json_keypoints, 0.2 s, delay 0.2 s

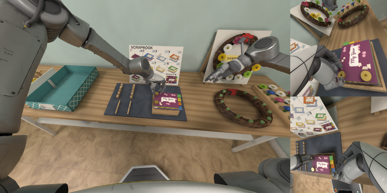R 545 -375 236, -38 86 -35, 57 -8 -82, 5, tips 16 35 135, 17 66 135, 7 47 80, -11 44 71. L 579 -108 114, -1 0 -100, -37 93 1, 27, tips 15 -29 134, 25 -72 136, 7 -73 135, -11 -43 71. Base. Head -3 48. Camera 135 -5 569, 67 -3 -75, -5 -100 0
{"right": {"points": [590.6, -477.2, 277.7, 537.6, -373.6, 246.1, 551.8, -375.5, 225.7], "thumb": [16.0, 35.4, 134.6], "index": [16.6, 66.1, 135.4], "middle": [6.6, 47.1, 79.9], "ring": [-10.7, 43.6, 71.2]}, "left": {"points": [580.2, -109.0, 233.7, 570.0, -86.4, 113.9, 587.4, -130.5, 113.5], "thumb": [15.0, -28.8, 134.3], "index": [25.3, -72.1, 135.6], "middle": [6.9, -72.5, 135.2], "ring": [-10.7, -43.5, 70.8]}, "base": [0.0, 0.0, 0.000], "head": [-0.052, 0.837]}

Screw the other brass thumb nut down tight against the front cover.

{"right": {"points": [590.1, -478.5, 277.5, 537.0, -374.8, 246.0, 551.5, -376.8, 225.3], "thumb": [16.1, 35.5, 134.7], "index": [16.6, 66.2, 135.3], "middle": [6.5, 47.1, 80.0], "ring": [-10.7, 43.6, 71.3]}, "left": {"points": [581.2, -108.8, 235.0, 559.1, -102.0, 114.9, 604.5, -116.2, 115.2], "thumb": [15.2, -28.5, 134.3], "middle": [7.1, -71.9, 135.2], "ring": [-10.8, -43.9, 70.5]}}
